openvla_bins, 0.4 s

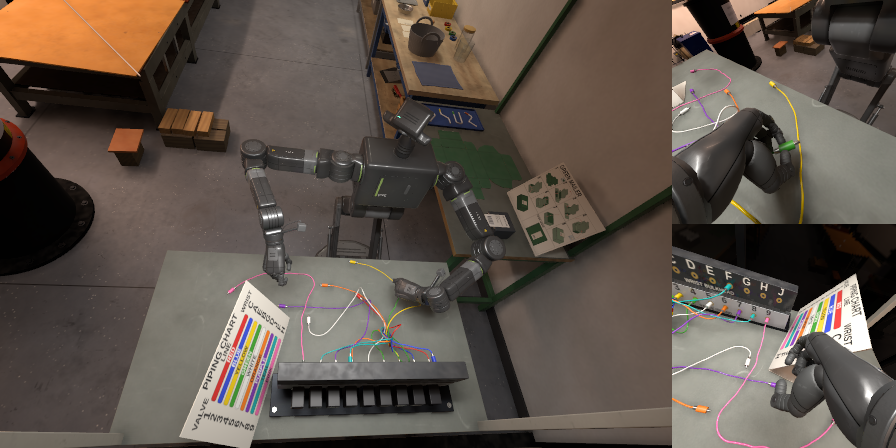R -168 180 1076, 21 60 78, -14 80 -58, 14, tips 18 27 106, 17 68 107, 7 43 74, -10 40 66, -21 40 59. L 280 265 1291, 4 28 96, 90 41 -16, 2, tips 18 -34 106, 19 -58 107, 7 -45 63, -10 -43 55, -22 -42 50. Base. Camera 2057, 15 -56 -81

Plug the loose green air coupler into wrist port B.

128 128 128 128 128 128 37 128 128 128 128 128 128 128 128 128 128 128 128 128 128 128 130 122 113 135 100 76 0 128 128 128 128 128 128 128 128 128 128 128 128 128 128 128 128 128 128
